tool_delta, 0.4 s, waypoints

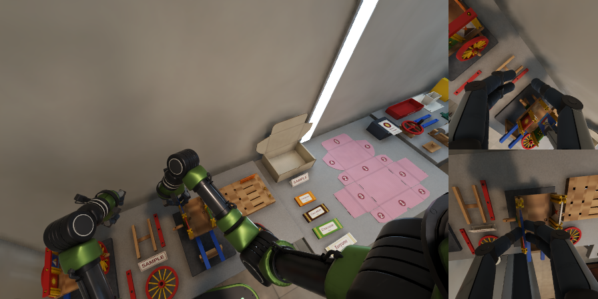R -171 738 331, 6 100 3, 90 -7 44, 0, tips 0 -8 145, 12 7 147, -12 9 146. L -363 672 277, -19 94 30, 34 -22 91, 26, tips 0 22 145, 12 -20 146, -12 -21 146. Base. Head -10 51. Camera 1793, 0 78 62, 100 0 0

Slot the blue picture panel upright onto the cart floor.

R503499508499500505501t500511495i500488494m500491496 L499500500500500500499t500499500i500500500m500502500 B500500500
